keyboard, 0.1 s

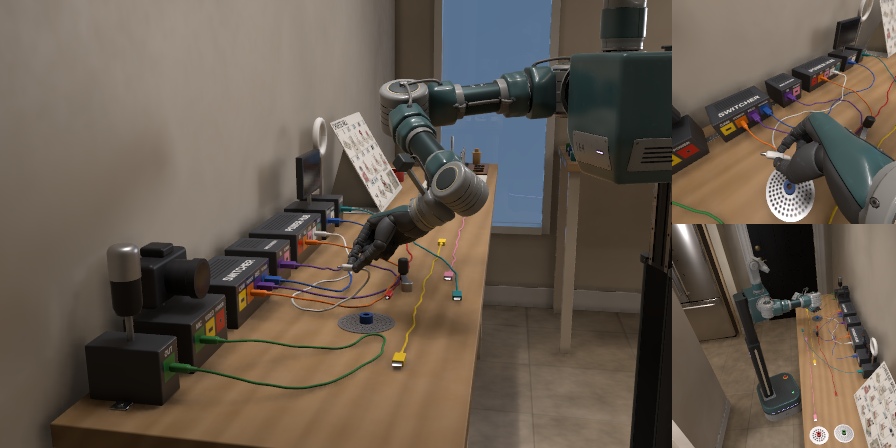R 27 350 1199, -62 74 -24, -36 1 93, 0, tips 15 36 124, 17 57 125, 7 45 63, -10 43 56, -22 42 51. Base. Camera 454, 0 23 97, 100 2 0

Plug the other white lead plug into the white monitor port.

> d7 r2 w17 e5 j1
